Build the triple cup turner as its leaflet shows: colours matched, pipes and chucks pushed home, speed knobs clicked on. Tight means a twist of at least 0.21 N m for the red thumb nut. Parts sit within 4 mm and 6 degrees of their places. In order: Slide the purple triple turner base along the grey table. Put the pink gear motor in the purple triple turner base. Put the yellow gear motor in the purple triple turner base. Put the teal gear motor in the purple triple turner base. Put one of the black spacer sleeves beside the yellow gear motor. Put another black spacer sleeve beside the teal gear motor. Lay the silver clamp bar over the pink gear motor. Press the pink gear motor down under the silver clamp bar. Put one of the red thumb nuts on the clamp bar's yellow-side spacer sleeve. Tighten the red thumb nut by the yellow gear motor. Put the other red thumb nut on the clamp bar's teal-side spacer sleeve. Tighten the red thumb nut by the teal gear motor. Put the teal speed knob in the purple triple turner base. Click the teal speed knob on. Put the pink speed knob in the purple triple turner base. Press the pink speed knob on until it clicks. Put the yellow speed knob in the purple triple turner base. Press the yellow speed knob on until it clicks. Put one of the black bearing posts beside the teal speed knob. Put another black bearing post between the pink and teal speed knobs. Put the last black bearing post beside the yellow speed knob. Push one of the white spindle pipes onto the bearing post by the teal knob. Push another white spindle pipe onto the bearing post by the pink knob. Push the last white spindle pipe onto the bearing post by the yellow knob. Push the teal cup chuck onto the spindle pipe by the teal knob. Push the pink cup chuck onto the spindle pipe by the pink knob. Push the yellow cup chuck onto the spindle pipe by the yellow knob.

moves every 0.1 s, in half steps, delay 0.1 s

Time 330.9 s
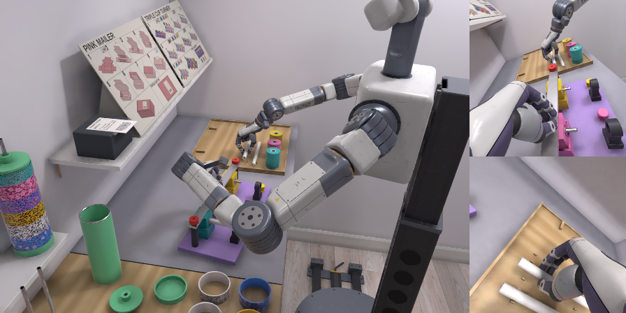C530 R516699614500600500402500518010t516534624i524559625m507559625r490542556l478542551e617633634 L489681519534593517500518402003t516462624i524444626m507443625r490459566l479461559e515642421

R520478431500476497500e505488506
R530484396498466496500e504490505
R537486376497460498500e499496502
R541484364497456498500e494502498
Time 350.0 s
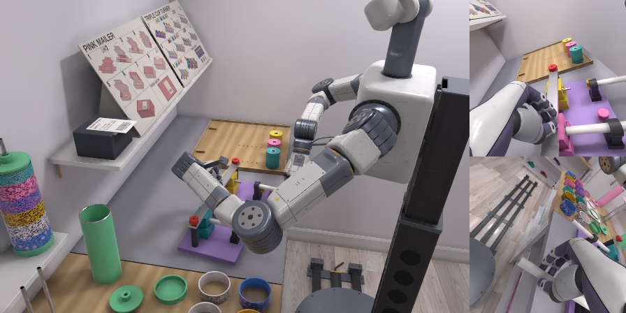C530 R559692526500600499467500406009t516535624i524559625m505559624r490543557l478541552e595637625 L489681519534593517500518402004t516463624i524444626m506444625r490459566l479461559e515642421

R452502520i495476488
R442504523r500500499 Lt492514503
R437504523 Lm500495503
R435504525
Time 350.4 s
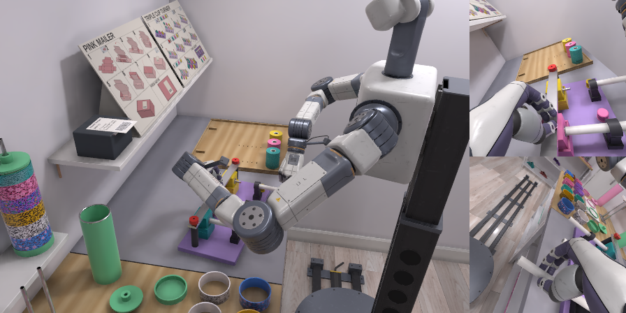C530 R553692528501600499467500405009t517535624i525559625m506559625r490543556l478541551e593635625 L489681519533593517500518402004t514462624i524444626m506442626r490459566l479461559e515642421

R438502525
R444502524 Lt494515502
R456502517
Lm501498501
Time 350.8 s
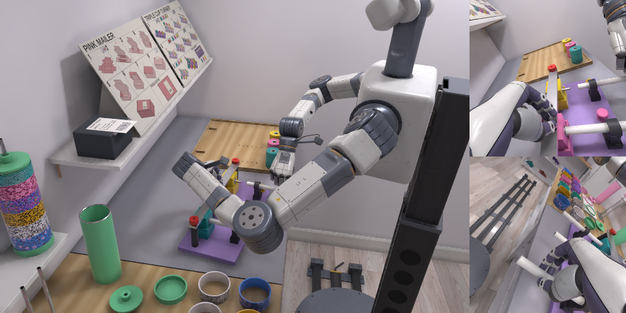C530 R547692530501600499467500405009t517535624i525559625m506559625r490543556l478541551e591634625 L489681519533593517499518402004t514462624i524444626m506442626r490459566l479461559e515642421

Lt495515502
Lm500499501
hold
R473502513502500501500e493488503 Lm500500501
R466502517502498501500t502542475i494475488
